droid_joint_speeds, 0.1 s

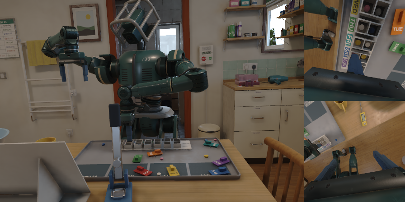R joints 135 55 -107 117 -58 97 -120, 351 -224 1111, 0 0 -100, 0 -100 0, 110. L joints 81 25 -96 109 -101 83 8, 382 50 844, 0 0 -100, 97 23 0, 0. Torso joints 362. Base. Camera 1239 435 1191, -94 -30 -19, -29 95 -5

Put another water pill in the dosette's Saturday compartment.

[0.00, 0.00, 0.00, 0.00, 0.00, 0.00, 0.00, 0.00, -0.08, -0.01, -0.05, -0.05, -0.09, -0.07, -0.01, 1.00, 0.000, 0.000, 0.000, 0.00]
